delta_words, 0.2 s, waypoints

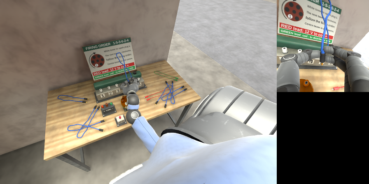R -76 685 689, -17 29 94, 94 -25 24, 6, tips 0 -17 158, 15 8 160, -15 15 159. Base. Head -38 50. Camera 900, 0 77 64, 100 0 0

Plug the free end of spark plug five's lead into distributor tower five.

R left 18 down 10 near 37 tipaway 7 cw 3 tipleft 6 close 6t500517490i500486493m500487494 B500500500
